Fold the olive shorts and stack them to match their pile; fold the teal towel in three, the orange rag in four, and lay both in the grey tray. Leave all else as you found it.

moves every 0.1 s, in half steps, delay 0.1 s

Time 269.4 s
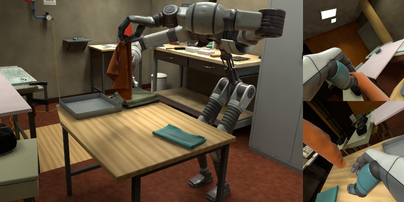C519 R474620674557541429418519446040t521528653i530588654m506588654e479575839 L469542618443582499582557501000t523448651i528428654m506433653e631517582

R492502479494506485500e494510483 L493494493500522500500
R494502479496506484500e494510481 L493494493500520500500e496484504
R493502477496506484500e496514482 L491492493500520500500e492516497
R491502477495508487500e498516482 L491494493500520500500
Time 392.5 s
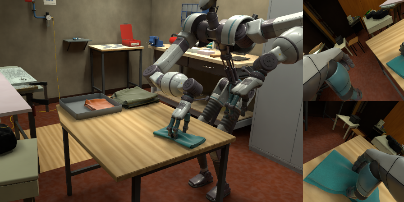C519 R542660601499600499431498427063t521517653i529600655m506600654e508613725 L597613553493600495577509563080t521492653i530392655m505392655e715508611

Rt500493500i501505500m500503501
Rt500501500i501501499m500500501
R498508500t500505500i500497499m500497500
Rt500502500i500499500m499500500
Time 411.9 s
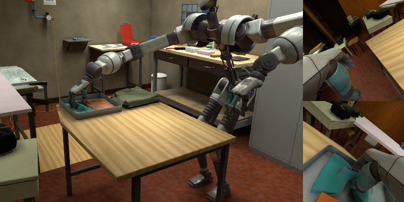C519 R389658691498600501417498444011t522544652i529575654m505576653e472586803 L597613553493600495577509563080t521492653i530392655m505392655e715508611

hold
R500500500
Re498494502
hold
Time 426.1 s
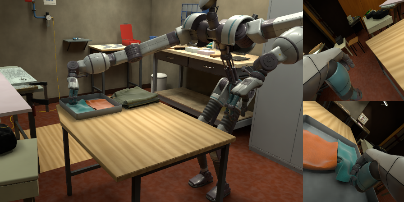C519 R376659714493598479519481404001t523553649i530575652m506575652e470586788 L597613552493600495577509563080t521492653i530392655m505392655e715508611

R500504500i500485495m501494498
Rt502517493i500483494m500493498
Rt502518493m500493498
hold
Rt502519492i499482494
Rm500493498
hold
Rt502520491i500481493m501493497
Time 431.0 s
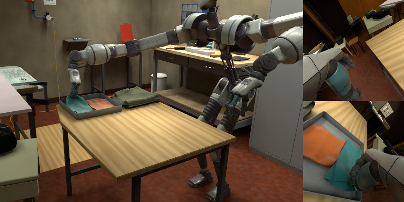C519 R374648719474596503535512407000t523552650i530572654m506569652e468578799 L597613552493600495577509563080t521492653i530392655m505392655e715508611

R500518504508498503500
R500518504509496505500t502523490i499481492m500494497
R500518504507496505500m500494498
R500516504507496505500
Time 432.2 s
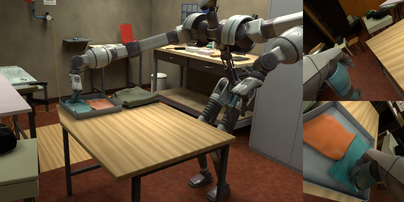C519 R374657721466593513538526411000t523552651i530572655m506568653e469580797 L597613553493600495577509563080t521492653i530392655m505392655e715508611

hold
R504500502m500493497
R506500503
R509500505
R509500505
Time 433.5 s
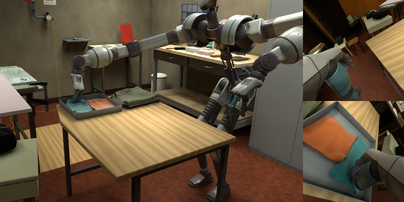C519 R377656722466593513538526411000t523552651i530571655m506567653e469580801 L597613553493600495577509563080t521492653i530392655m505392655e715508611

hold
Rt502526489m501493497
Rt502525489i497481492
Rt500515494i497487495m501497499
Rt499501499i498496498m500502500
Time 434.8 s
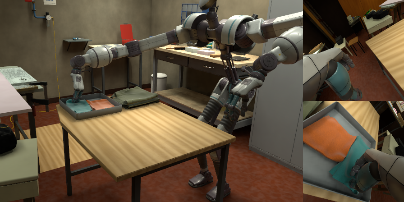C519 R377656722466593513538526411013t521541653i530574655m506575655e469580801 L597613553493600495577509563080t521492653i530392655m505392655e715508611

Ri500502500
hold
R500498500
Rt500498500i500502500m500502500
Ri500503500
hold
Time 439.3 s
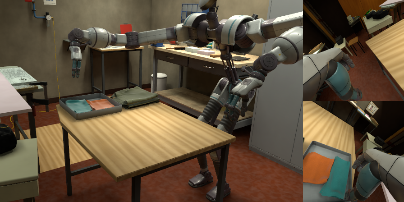C519 R383609721489599503520505402079t521509653i530608655m506608655e466565810 L597613552493600495577509563080t521492653i530392655m505392655e715508611

R542462532500496496500
R544466535499494494500e512486551
R546468537499494492500
R546468539499494492500
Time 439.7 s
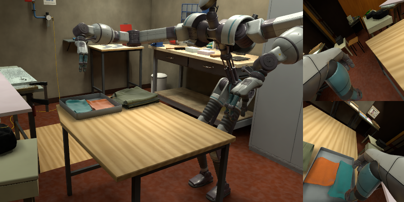C519 R392601728491600503523505403080t521508653i530608655m506609655e469563821 L597613552493600495577509563080t521492653i530392655m505392655e715508611

R549472541499494494500
R547472543499494494500t500499500
R547476545499496494500
R547480545499496494500e522488554
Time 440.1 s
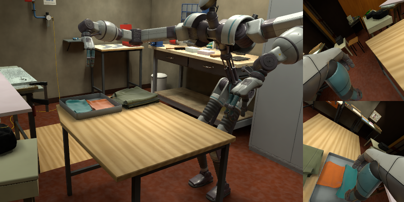C519 R402595736494600502528503404080t521508653i530608655m506609655e473561832 L597613553493600495577509563080t521492653i530392655m505392655e715508611

R545482543497494494500e522486552
R543484542497494494500
R540490538499496494500
R536492536499496494500
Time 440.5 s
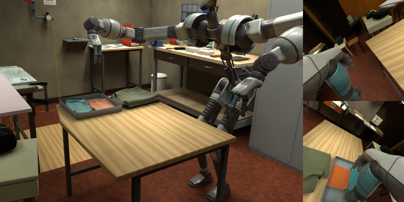C519 R412591745497600501531501405081t521507653i530608655m506609655e478559844 L597613553493600495577509563080t521492653i530392655m505392655e715508611

R534496533
R527496527500498496500
R516498514
R504500504
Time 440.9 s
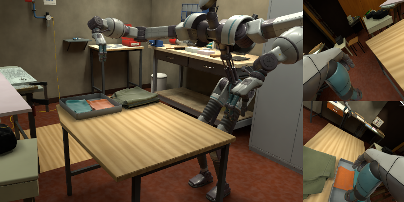C519 R419590752499600500533500405081t521507653i530608655m506609655e482557852 L597613553493600495577509563080t521492653i530392655m505392655e715508611

hold
hold
hold
hold
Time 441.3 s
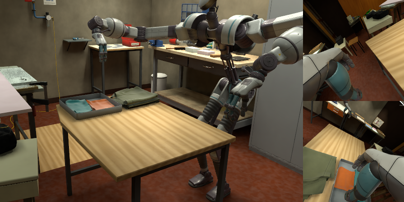C519 R419590751500600500533500406081t521507653i530608655m506609655e483557852 L597613552493600495577509563080t521492653i530392655m505392655e715508611

hold
hold
hold
hold
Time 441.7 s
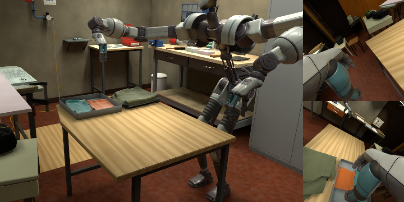C519 R419590752500600500533500406081t521507653i530608655m506609655e482557852 L597613553493600495577509563080t521492653i530392655m505392655e715508611

hold
hold
hold
hold
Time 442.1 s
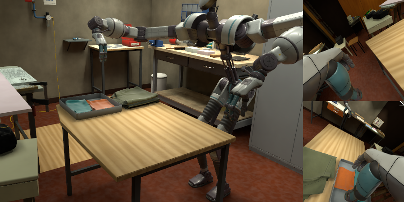C519 R419590752500600500533500406081t521507653i530608655m506609655e482557852 L597613553493600495577509563080t521492653i530392655m505392655e715508611

done
